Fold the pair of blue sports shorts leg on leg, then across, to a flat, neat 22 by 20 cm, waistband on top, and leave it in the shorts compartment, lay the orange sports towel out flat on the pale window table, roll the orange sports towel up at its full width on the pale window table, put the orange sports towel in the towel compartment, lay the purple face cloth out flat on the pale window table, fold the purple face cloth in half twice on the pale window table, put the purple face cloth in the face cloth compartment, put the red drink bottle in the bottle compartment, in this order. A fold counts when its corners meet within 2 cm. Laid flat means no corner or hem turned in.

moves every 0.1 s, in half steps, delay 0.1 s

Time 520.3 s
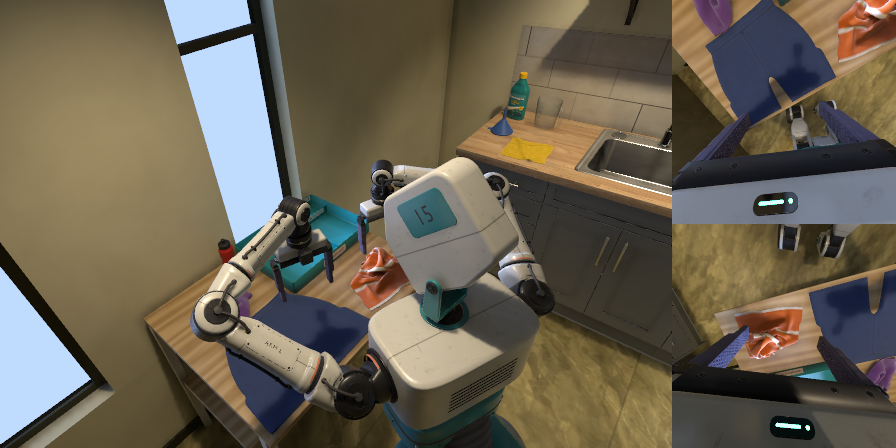C538 R524719497500600500410500456128e596663482 L466707441500600500590500543128e431653376

hold
B500500496
B500500487
B500500474
R502500500 B500500461
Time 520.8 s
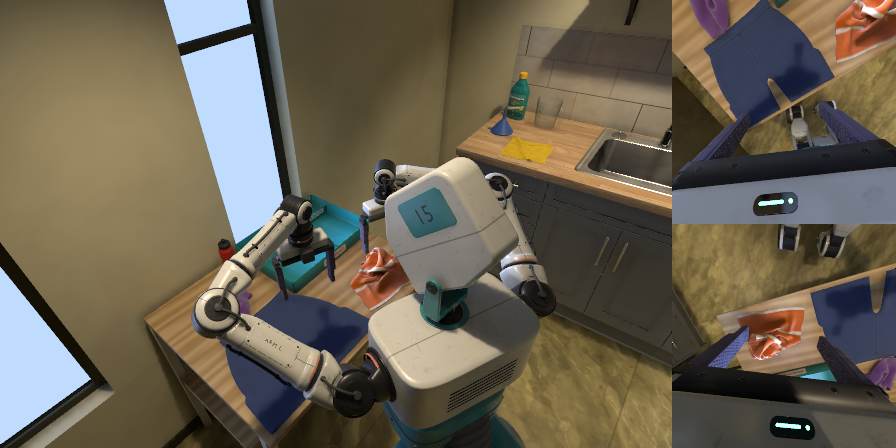C538 R527719498500600500409500459128e598663481 L468707443500600500591500541128e431653379

R504500501 L501500502 B500500450
B500500441
L502500500 B500500433
B500500429
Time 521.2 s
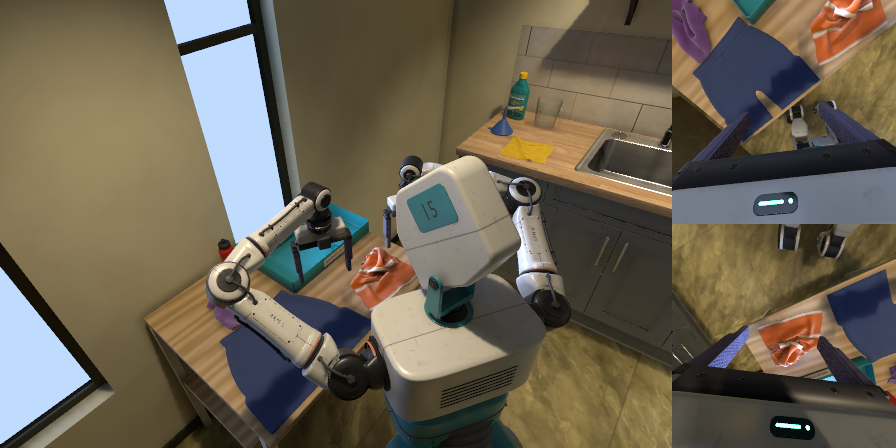C538 R548719501500600500403500474128e614663473 L481707457500600500597500525128e433653397

L502500500 B500500427
B500500427
B500500429
B500500434
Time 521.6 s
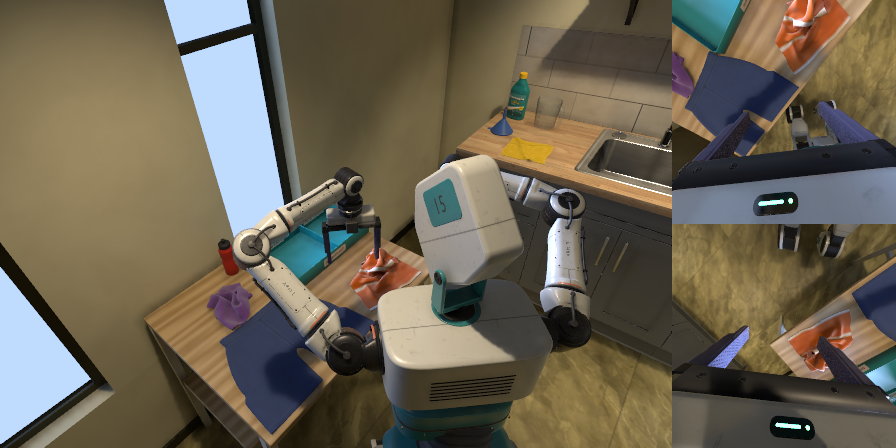C538 R577719498500600500400500497128e635663457 L502707471500600500600500503128e441653423

B500500442
B500500451
L498500500 B500500462
B500500474
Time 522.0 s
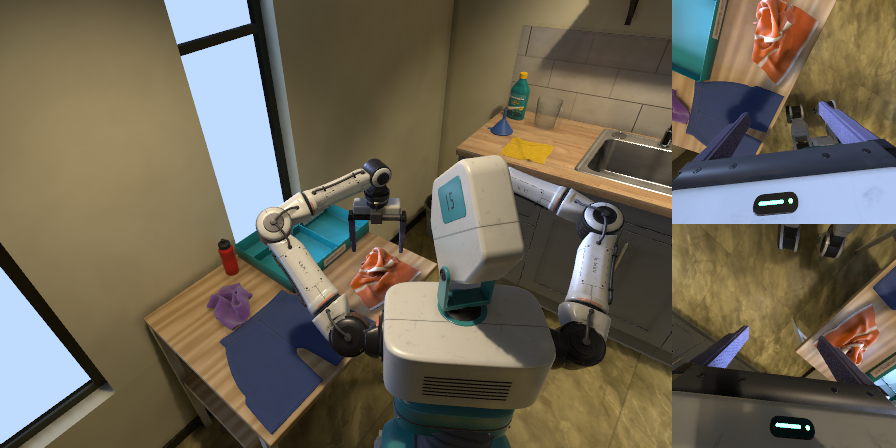C538 R598719493500600500401500514128e649663441 L519707478500600500599500486128e452653443

B500500487
R498500501 L496500499 B504500497
B515500500
B529500500
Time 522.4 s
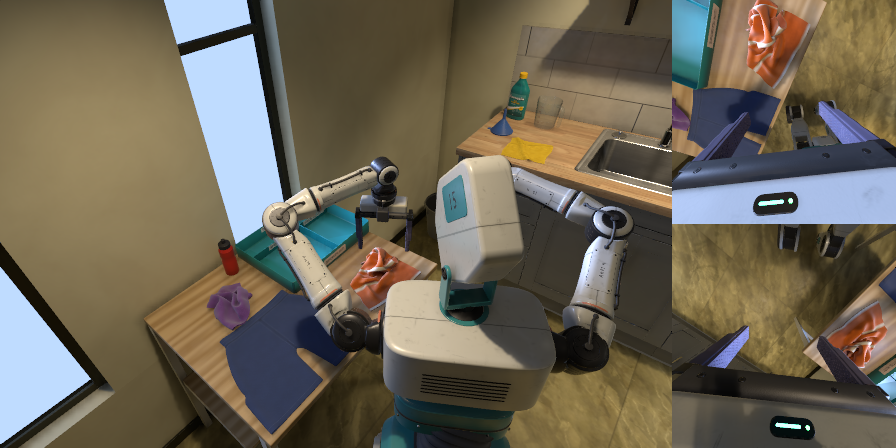C538 R602719492500600500402500517128e652663436 L523707480500600500598500483128e456653448

B542500500
B551500500
B557500500
B559500500
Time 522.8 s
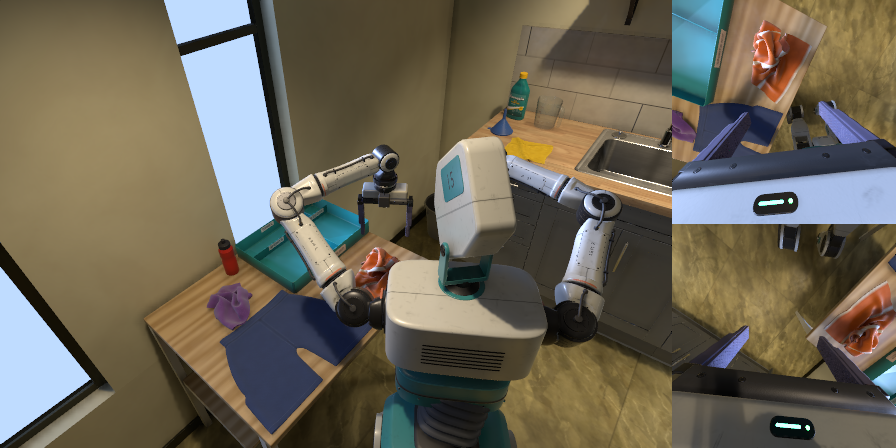C538 R605719512500600500402500517128e655663453 L526707500500600500598500483128e458653465

B557500500
B551500500
R499498498 B542500500
B530500500
